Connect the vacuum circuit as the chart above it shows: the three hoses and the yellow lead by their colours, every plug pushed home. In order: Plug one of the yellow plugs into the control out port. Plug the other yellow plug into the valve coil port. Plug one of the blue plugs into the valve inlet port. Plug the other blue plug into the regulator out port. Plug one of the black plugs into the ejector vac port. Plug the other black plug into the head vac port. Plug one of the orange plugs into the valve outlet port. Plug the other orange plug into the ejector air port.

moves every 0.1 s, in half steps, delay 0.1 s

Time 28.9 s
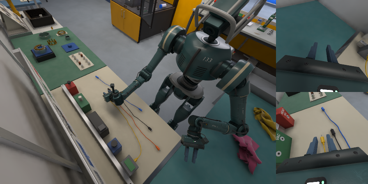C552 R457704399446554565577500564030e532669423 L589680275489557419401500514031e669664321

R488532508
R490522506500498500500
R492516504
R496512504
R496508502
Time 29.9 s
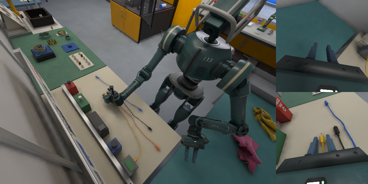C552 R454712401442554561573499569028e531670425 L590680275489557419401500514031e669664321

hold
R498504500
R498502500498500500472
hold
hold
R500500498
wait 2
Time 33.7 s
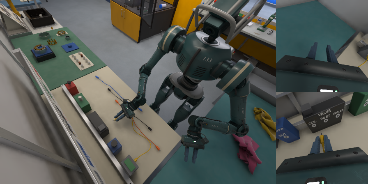C552 R483700339430555455446500584015e532673438 L589680275489557419401500514031e669664321

R475504471500476498500
R484506482500482498500
R490504488500488500500
hold
R498500498
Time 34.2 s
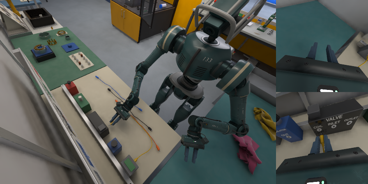C552 R478701333439555443432500573015e524669438 L589680275489557419401500514031e669664321

hold
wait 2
R500502490
R498502482
hold
R500502496
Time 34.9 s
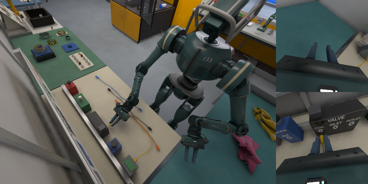C552 R478702331439555443432500573015e524668436 L589680275489557419401500514031e669664321

R498502498
R494500494
R492498492
R494498494
R496500496
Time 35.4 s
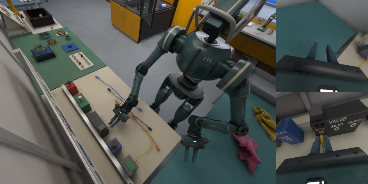C552 R476702329439555443432500573015e524668434 L589680275489557419401500514031e669664321

R496500496
hold
R498500498
hold
hold
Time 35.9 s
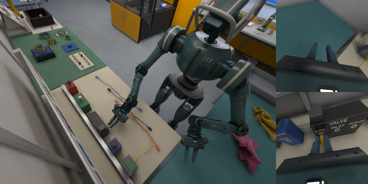C552 R476702328439555443432500573015e524667433 L589680275489557419401500514031e669664321

R496500496
R492500492
R490500490
R488500488
R488500488
R484500486498500502500
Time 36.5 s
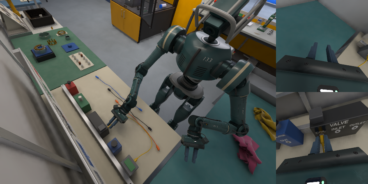C552 R474702327439556444432500573015e523667431 L590680275489557419401500514031e669664321

hold
hold
R496500496
R502500500
R502500502
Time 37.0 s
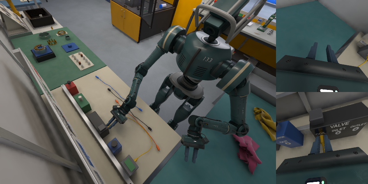C552 R473702326439555443432500573015e523666431 L590680275489557419401500514031e669664321

hold
hold
R502500502500500500516
hold
hold
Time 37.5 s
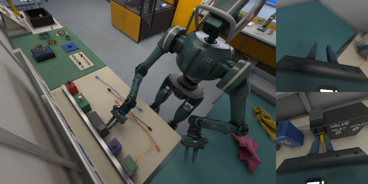C552 R474702327439555443432500573024e523667431 L589680275489557419401500514031e669664321

R500500500
hold
hold
R504486502
R506468506
R508450520500504500500e496502518
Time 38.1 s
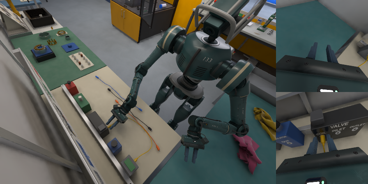C552 R474700327439555443432500573031e523667432 L589680275489557419401500514031e669664321

R509440536500506500500e497504528
R497452556500514500500
R478474577500522500500
R464492591500528498500
R458504601500532498500
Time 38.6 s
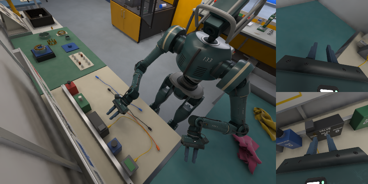C552 R472689341432555451442500581031e522668440 L589680275489557419401500514031e669664321

R456508603500532500500
R454508603500532500500
R454506605500534500500e509504546
R456506605500534500500e511504542
R458508603500532500500
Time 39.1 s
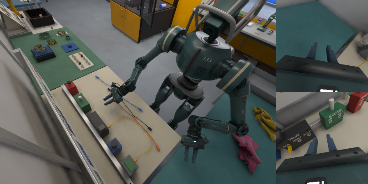C552 R460690370421555474469501595031e523669455 L589680275489557419401500514031e669664321

R456508603502532500500
R458506605502534500500
R460506605500534498500
R460506603500532498500
R458508603500532500497
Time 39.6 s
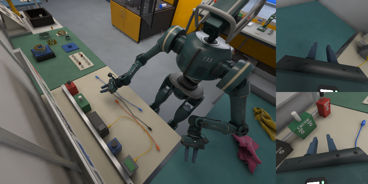C552 R449692398417556499499500600031e524667466 L589680275489557419401500514031e669664321

R460508605500534500500e507496526
R460506605500534500500
R460508603500532500500
R460510603500532500500
R466516595500534498500
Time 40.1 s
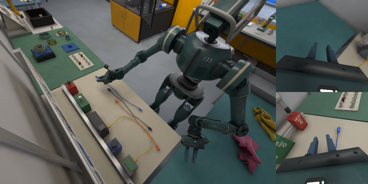C552 R438695426421556524529500596028e524665474 L589680275489557419401500514031e669664321

R470524583500534498500
R475534565500534500500
R481544548500532500500
R489538530500524500500
R494526516500516500500
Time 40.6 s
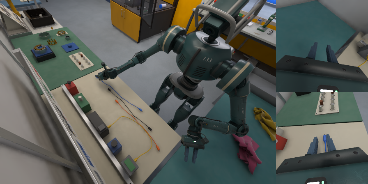C552 R431703445432557547557500582028e523665471 L589680275489557419401500514031e669664321

R498512506
R498504502
hold
hold
R498512504
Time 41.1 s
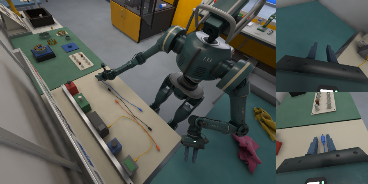C552 R430706447435557550561500579028e522665468 L589680275489557419401500514031e669664321

R494524508
R492528508
R492522504
R494516502
R494512502
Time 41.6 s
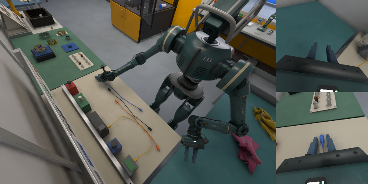C552 R428711448434557550561500579028e522665467 L589680275489557419401500514031e669664321

R496510502
R498508502
R498504500
hold
hold
hold
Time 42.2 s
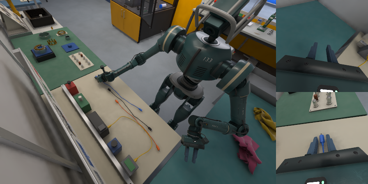C552 R428713449435557550561500579028e521665466 L590680275489557419401500514031e669664321

R498500500500500500472
hold
hold
hold
R502498498
R504488492500496500500
